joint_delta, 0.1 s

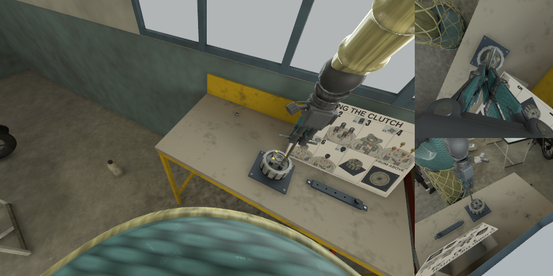R joints 161 -5 -4 132 14 -30 84, 536 -228 279, 0 2 -100, 99 -16 0, 8. Torso joints 735. Base. Camera 126 12 728, 63 10 -77, 16 -99 0

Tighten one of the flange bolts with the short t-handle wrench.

R498482493497521491531515 B500500500
